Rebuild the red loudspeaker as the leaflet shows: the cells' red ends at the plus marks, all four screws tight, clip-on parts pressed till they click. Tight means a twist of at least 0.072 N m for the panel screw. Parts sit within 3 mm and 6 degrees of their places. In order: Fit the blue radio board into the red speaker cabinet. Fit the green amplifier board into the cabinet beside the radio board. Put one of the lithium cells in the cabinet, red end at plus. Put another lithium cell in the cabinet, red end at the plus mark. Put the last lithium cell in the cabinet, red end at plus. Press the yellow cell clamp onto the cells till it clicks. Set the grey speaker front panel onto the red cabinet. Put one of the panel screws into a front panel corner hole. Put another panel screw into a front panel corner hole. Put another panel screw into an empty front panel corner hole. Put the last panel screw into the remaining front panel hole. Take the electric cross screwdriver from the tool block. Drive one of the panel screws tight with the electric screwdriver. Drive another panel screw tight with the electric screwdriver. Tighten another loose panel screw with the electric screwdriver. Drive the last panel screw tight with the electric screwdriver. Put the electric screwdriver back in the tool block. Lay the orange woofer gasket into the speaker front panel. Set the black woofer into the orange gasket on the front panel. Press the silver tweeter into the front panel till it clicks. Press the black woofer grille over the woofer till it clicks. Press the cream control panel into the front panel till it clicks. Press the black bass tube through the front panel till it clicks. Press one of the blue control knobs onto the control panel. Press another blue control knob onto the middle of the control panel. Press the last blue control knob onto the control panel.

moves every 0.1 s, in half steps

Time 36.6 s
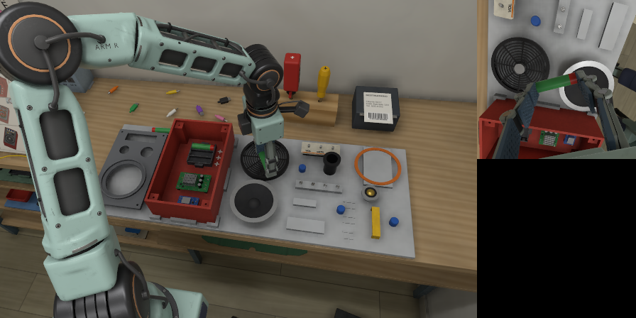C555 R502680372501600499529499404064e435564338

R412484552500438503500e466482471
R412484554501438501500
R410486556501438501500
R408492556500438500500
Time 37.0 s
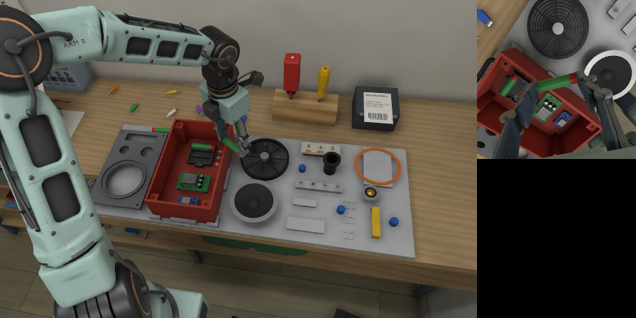C555 R480676385500600499574499433064e428561332

R411504553499440501500
R415520552500442503500
R421538549501444501500e479518519
R437560537501456501500e481528530
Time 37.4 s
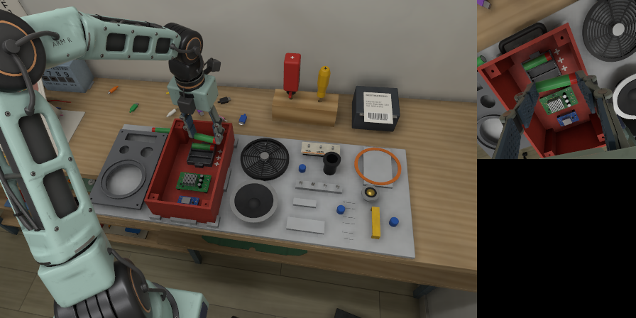C555 R464680395500600499594499466064e423563333

R452576527501468501500e488536538
R476572516501484501500
R491556505503494500500
R500530500
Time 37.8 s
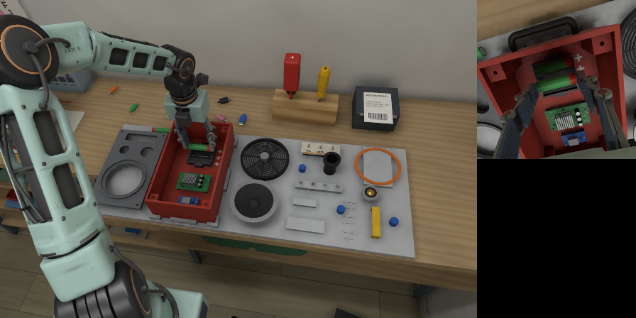C555 R457695399500600499598500482064e422570341

R501508499500500500500
hold
hold
R500506500
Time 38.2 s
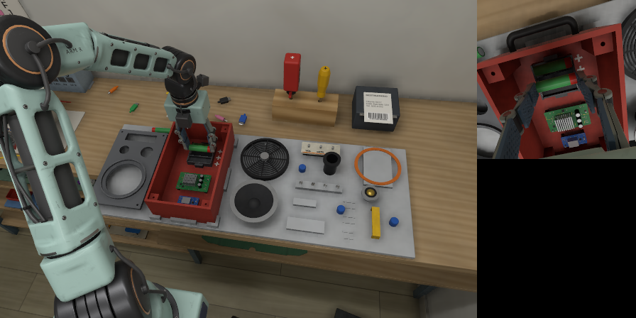C555 R457697399500600499598500482064e422570341

R500514500
R501516501
R500514500
R500512500
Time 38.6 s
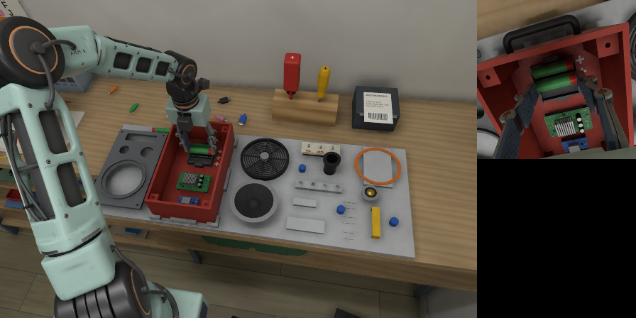C555 R457700399500600499598500482064e422572343

R501512499
R501508499
R500504500
hold
hold
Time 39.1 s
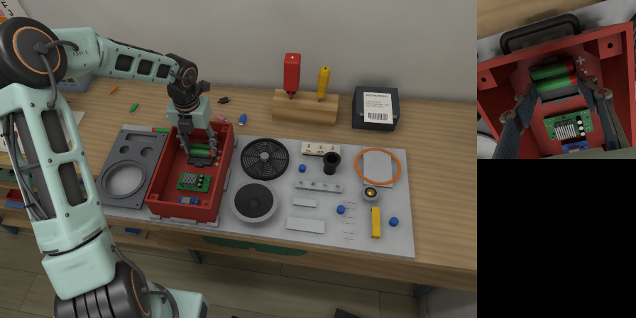C555 R457702399500600499598500482064e422573344

R500500500500500500510
R500500500500500500509
hold
hold
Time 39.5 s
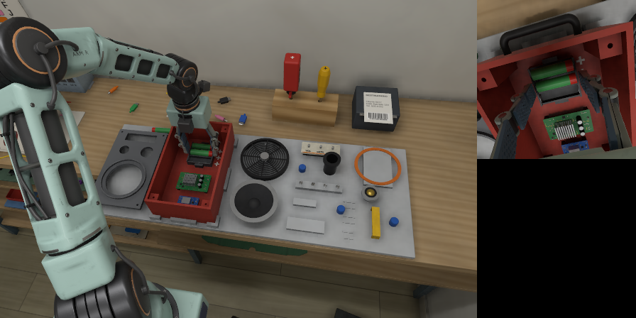C555 R457702399500600499598500482073e422573344

hold
hold
R500472500500498500500
R499442501500492500500
R491422505500476500500
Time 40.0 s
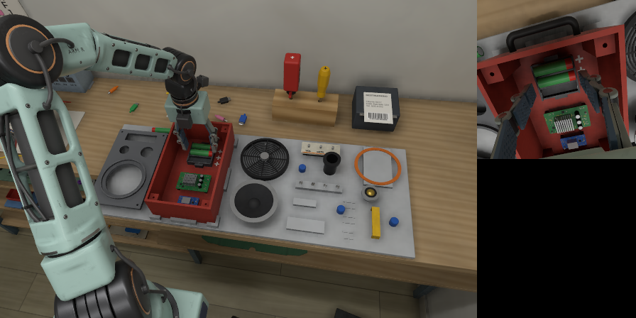C555 R457695399500600499599500484073e422569341

R484418512500460500505
R478432517500446500500e503474470
R476450518500440500500e504484483
R475464520500436500500
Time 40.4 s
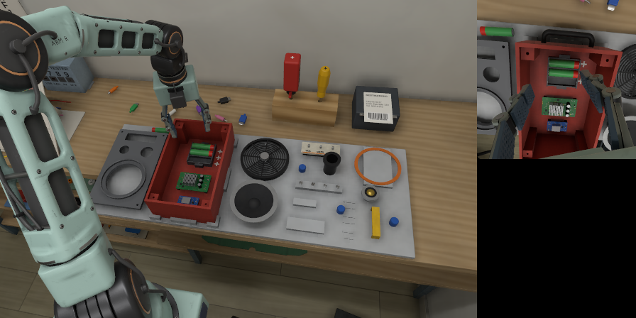C555 R453682401500600499599500517078e423563334

R475472520500434500500
R475480520499434501500
R475484520499432501500
R476488521500434500500
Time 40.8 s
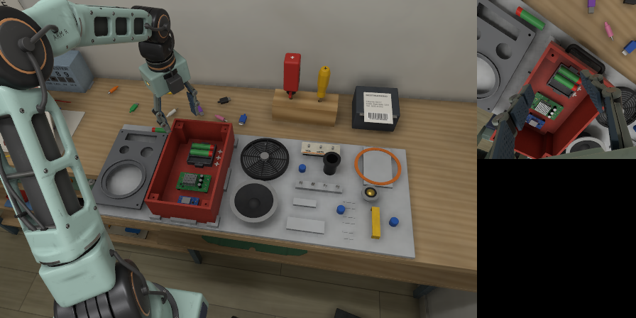C555 R447676406500600499578501562078e426562333

R475490520500434500500
R475494520500434500500e502504506
R475498520500434500500e501506507
R472498520500432500500e505506509
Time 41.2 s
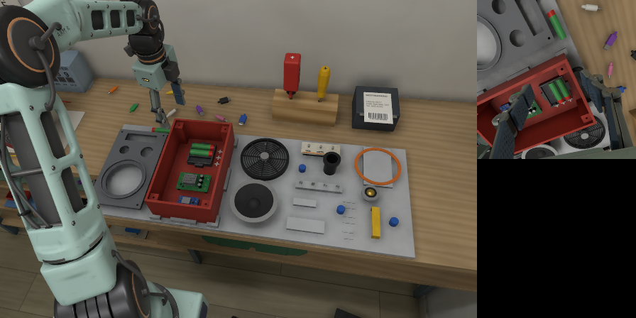C555 R441674411500600499531501595078e427563335

R475498520501434501500e508506509
R475500520501434501500
R475504520500434500500
R475506520500434500500
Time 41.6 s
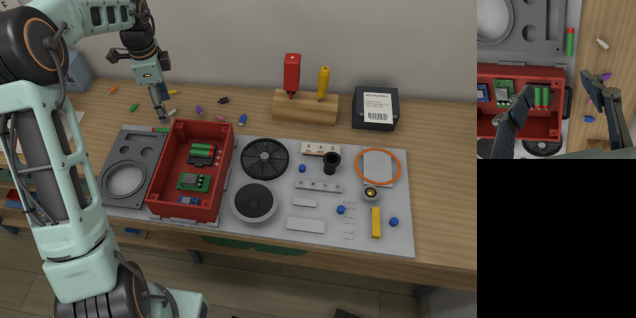C555 R436674414500600499487501599078e429565337

R475506520501436501500
R475508520501434501500
R475512520500434500500
R475518520500434500500
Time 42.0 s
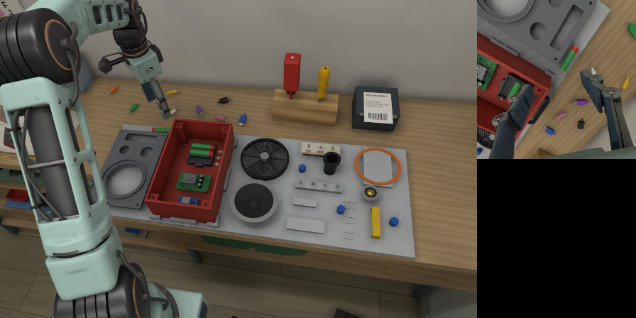C555 R430676419500600499435501576078e431568341

R475524520501434501500e502520520
R478532520501436501500
R473544518500436500500
R478562517500444500500
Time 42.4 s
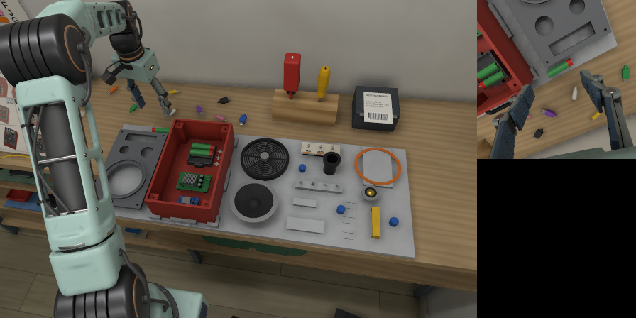C555 R424683423500600498406501535078e432573346

R482578516501452501500
R490574509501470501500e515534529
R496554504503488500500e513524521
R499528501
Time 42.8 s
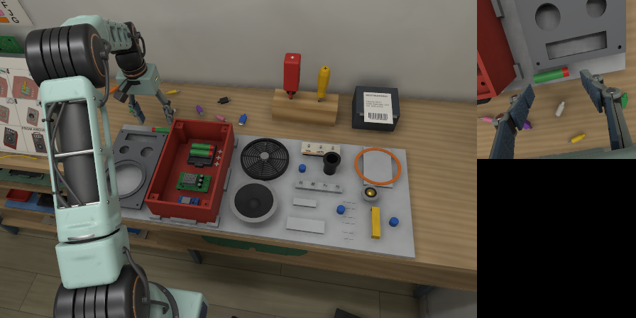C555 R422698426500600499401500511078e434581353

R499510499
hold
hold
hold
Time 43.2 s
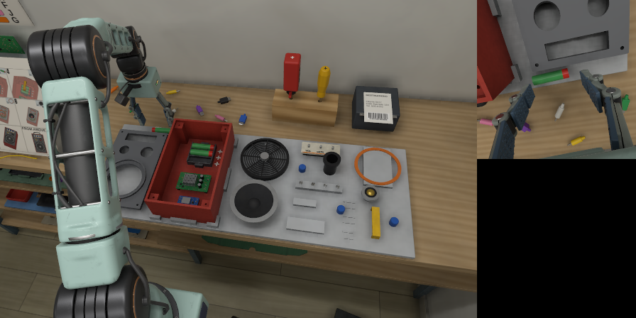C555 R422699425500600499401500511078e434581353

R510512496499502501496e512504505
R516526494e524508508
R513530494500502500500e518510508
R501522499
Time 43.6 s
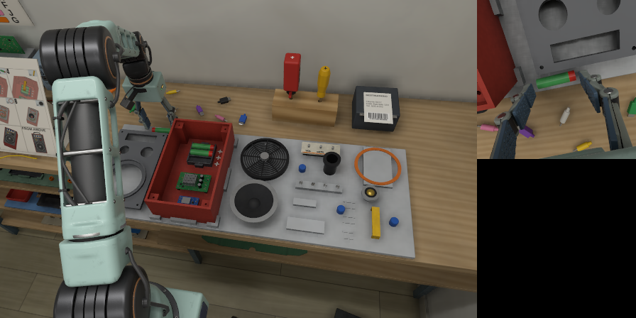C555 R424703425499600498401500512074e437583354

R499512499
hold
R500500500
R500500500500500500485
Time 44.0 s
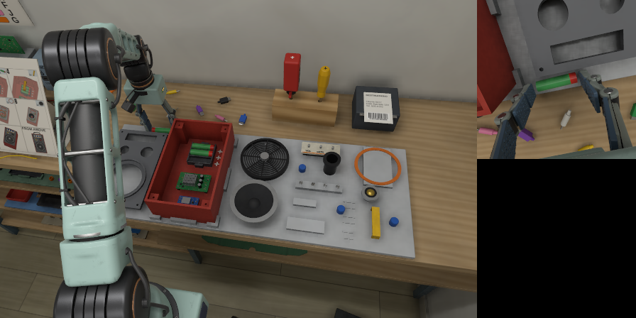C555 R424705424500600499401500513074e437583355

hold
R500500500
hold
hold
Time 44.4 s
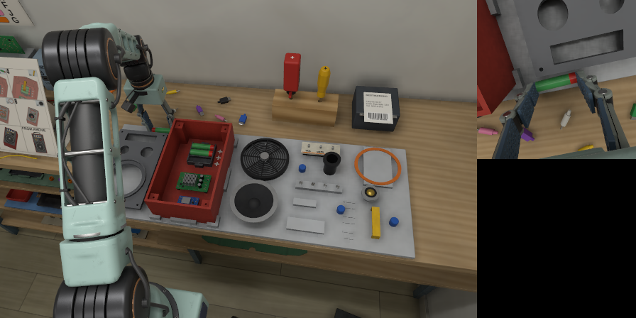C555 R424705424500600499401500513064e437584355

R500500500500500500493
R500500500500500500504
hold
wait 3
R500472500
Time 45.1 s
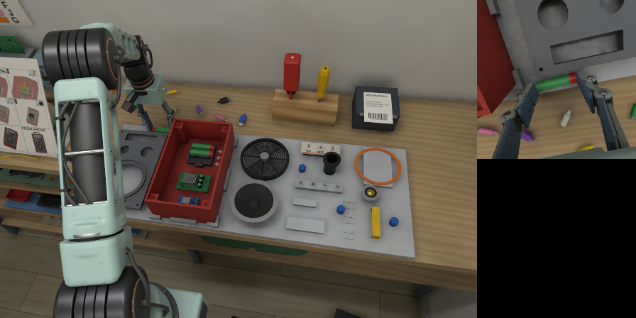C555 R424705424500600499401500513064e437584355

R500440500500502500500
R502414496500508500500
R506404492500516500500
R512414487499536499500
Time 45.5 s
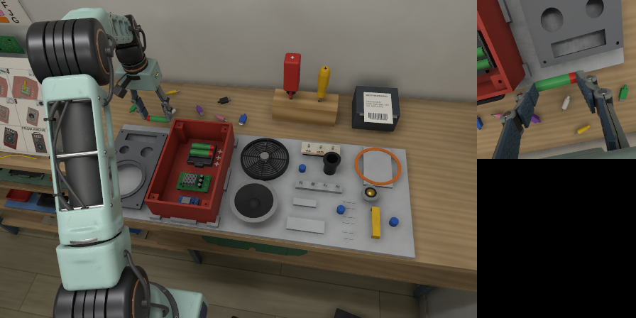C555 R424688424500600500402500519064e438575348

R519430483497554500500
R521452479499562501500
R524466476500566500500
R524478476499566499500e486478475
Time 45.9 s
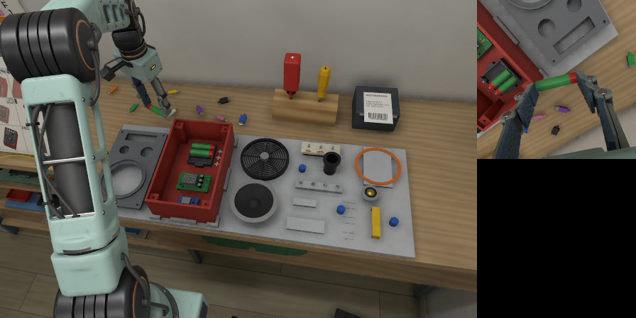C555 R429677419499600500420500560064e437567341

R524484476499568499500
R523492477500568500500
R524496476500568500500
R523498477497566500500
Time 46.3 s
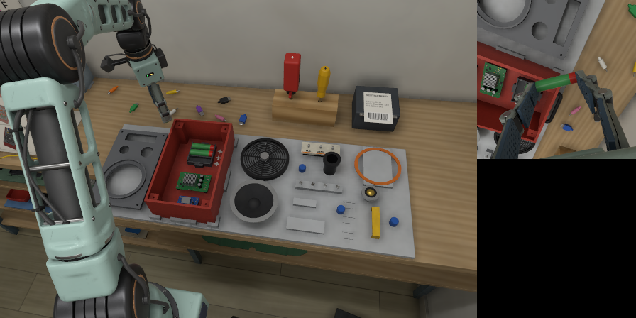C555 R434674414500600500461500592064e435563336

R524500479497566500500
R523502477499566499500
R524506476500568500500
R524506476500568500500e488492487
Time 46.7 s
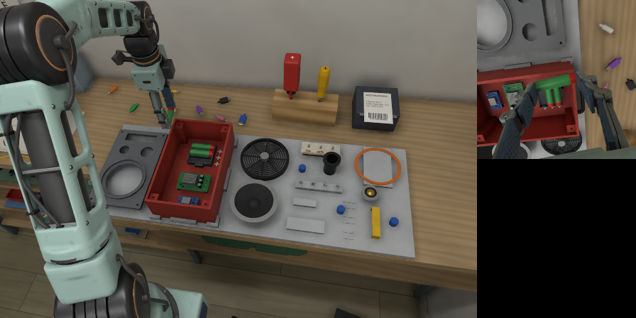C555 R439675409500600499512501599064e434561333

R524508476500568500500e485494489
R523508477499568499500
R524510476499568499500
R523512477500566500500
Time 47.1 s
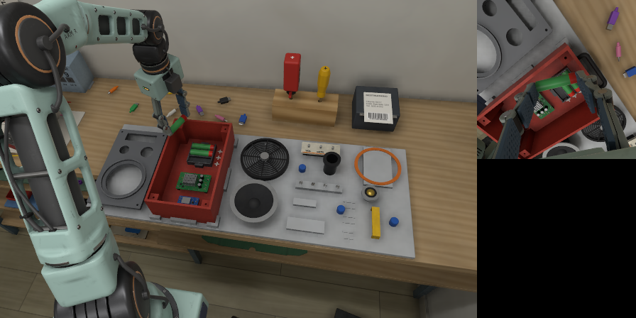C555 R445677404500600499560501580064e432559331

R523514477500566500500
R524516476500566500500
R524520476500568500500
R523524477500566500500
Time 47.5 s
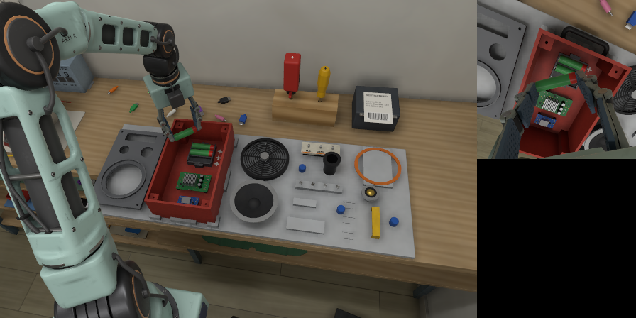C555 R450680399500600499592501540064e430559330

R523530477499566499500e484508509
R521542479499564499500e482514516
R520554480500560500500e487520522
R515558487500540500500
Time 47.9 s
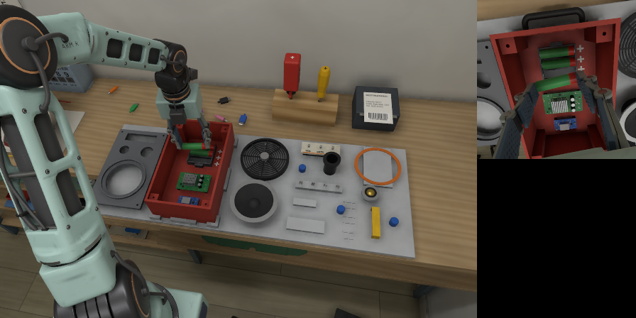C555 R454688394500600499600500496064e427562334

R509550492501518499500
R503530497501508499500
hold
hold
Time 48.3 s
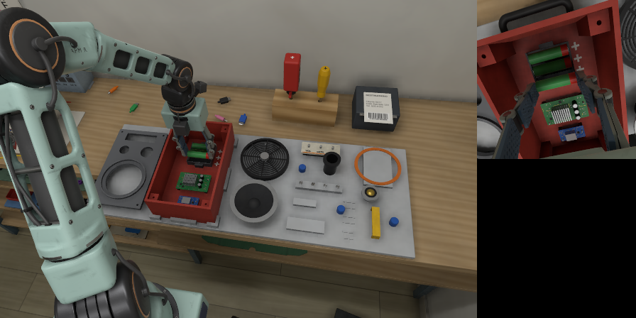C555 R456697393500600500598499482064e427565337

hold
R500506500
R497510500499498501500
R497510500
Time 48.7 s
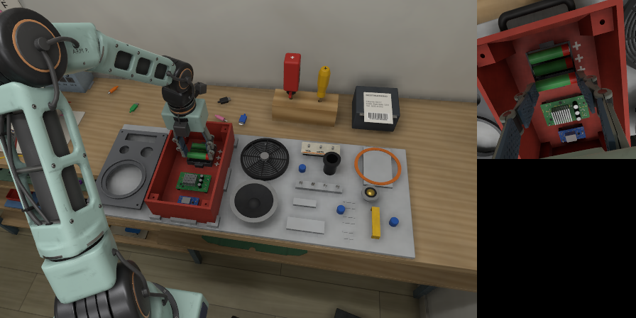C555 R456698393500600499598500483064e427566338

R500508500
R500510500
R500514500
R500514500
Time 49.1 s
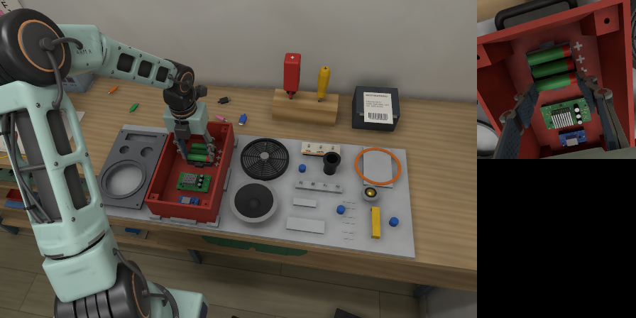C555 R456701393500600499598500483064e428567339

R500510500
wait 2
R500500500
hold
R500500500500500500510
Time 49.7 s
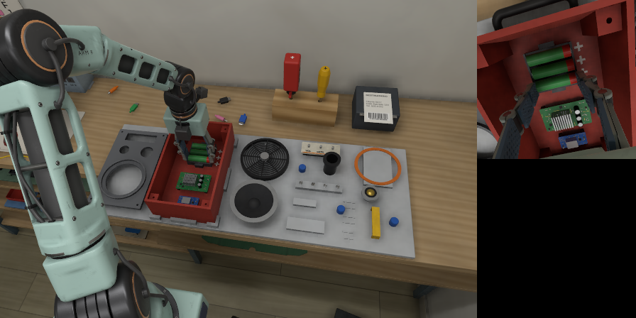C555 R456702393500600499598500483064e428567340

R500500500500500500509
hold
hold
hold
hold
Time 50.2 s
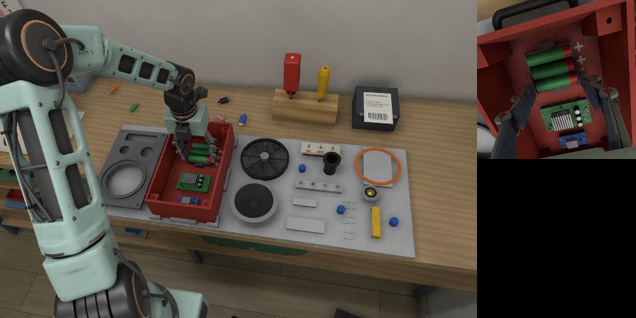C555 R456702393500600499598500483073e428567340

R501472499
R503440497
R515416492
R532412485500500500460
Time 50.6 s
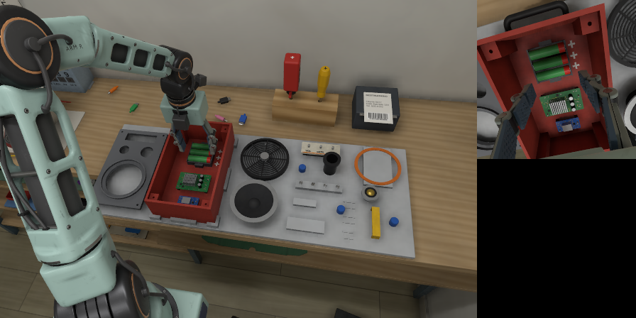C555 R457690392500600499598500483073e428562333

R557424474500500500460
R577444463500500500462e529472466
R590468460e531484481
R596486457
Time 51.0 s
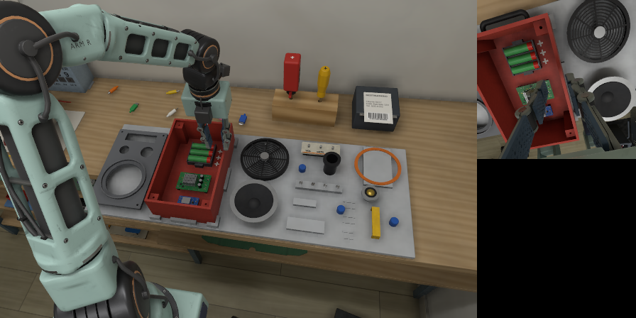C555 R475677384499600500599501483032e435555325

R596500455
R596510455
R595516456
R596518455
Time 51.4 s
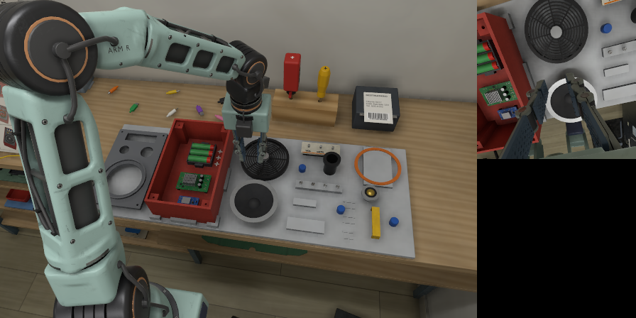C555 R496679374499600500599501483032e445555326

R596518455
R595518456
R597518456e550520520
R597516456
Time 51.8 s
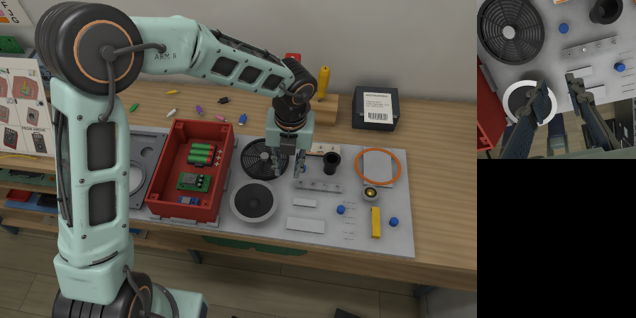C555 R518683365499600500599501483032e456559329

R596518455
R596518455
R593518457
R595518456
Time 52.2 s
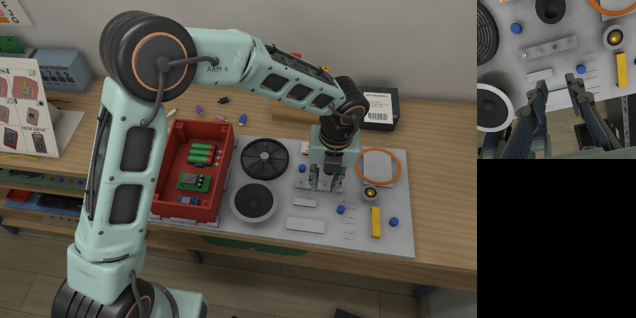C555 R536687356499600500599501483032e470565332

R596520455
R592524456e564540502
R592528456
R589532458
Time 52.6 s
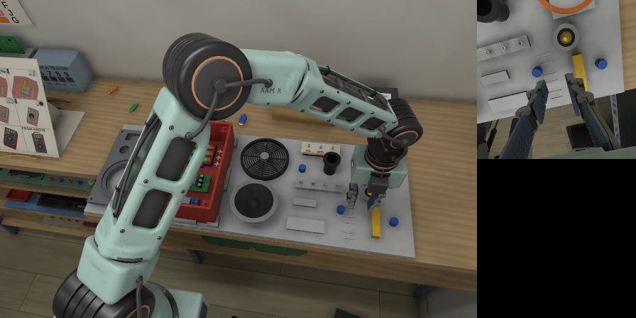C555 R557692346498600500599501483032e486574332

R567536470
R542536481
R519522491
hold
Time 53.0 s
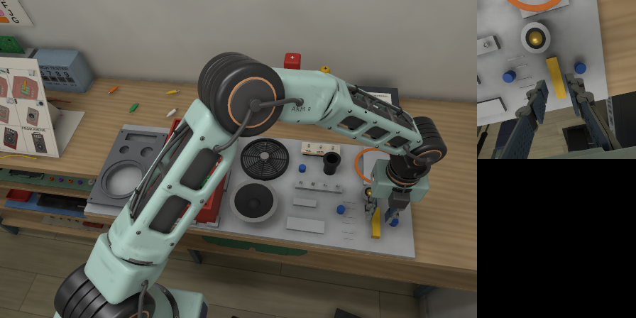C555 R568699342499600500598501483032e495581331

hold
R500498503499500499500
hold
R500500500
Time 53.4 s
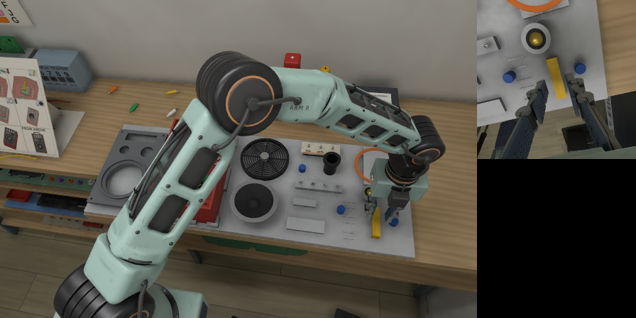C555 R567699342499600499599501483032e495581331

hold
hold
R500514500
R501526499500502500500
R501530499
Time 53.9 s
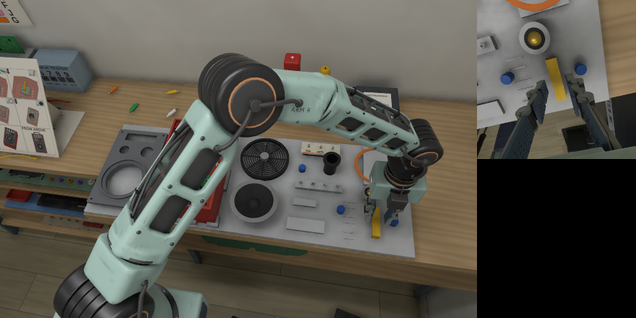C555 R568702342499600499598501482032e496582331

R500522500
R499512501
hold
hold
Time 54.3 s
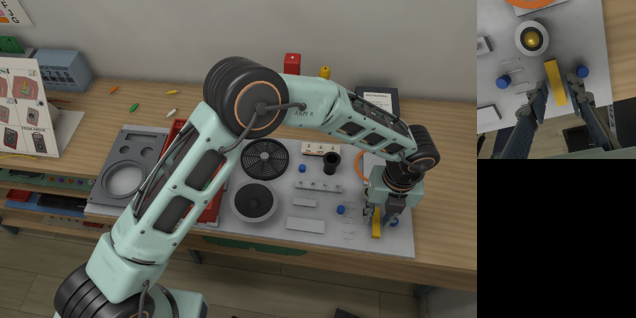C555 R568705342499600499598501482032e497584332

R500500500500500500477
hold
hold
hold
